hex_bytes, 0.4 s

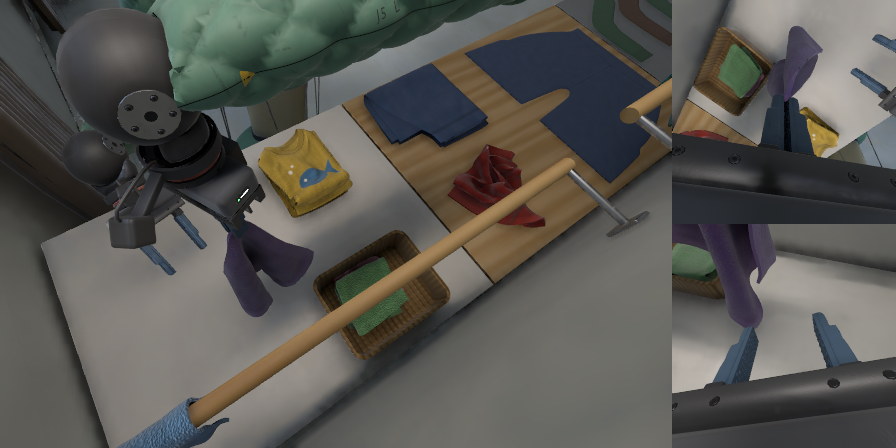R -242 589 205, 56 59 -57, -58 -21 -79, 59. L -105 386 175, 12 99 -8, -84 14 52, 3. Base. Camera 798, 5 91 42, 100 -5 0

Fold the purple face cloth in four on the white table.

8567918647C488DA147688997C48047F37D9729FA8800800800
